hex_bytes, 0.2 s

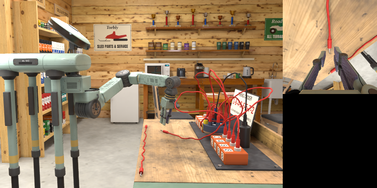R 143 357 1592, -15 97 21, -83 -1 -56, 24. Base. Camera 432, 0 12 99, 100 0 0

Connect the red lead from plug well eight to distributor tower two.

8F67E293976A76F827CD5800800800
